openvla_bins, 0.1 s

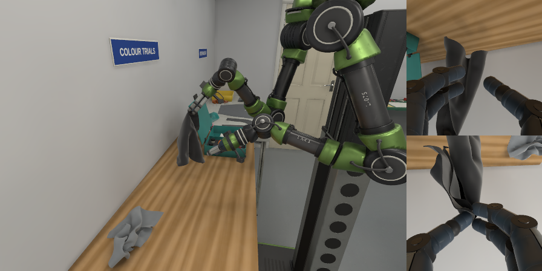R -49 -117 963, -65 74 16, 3 23 -97, 0, tips 0 -11 144, 12 5 146, -12 4 148. L 41 66 865, -53 35 77, -73 26 -63, 22, tips 0 20 145, 12 -19 147, -12 -20 147. Base. Camera 1494, 0 -92 -38

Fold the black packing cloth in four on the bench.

128 128 128 128 128 128 0 128 128 128 128 128 128 128 128 128 129 129 131 129 125 127 46 128 129 128 128 127 128 128 127 128 128 128 128
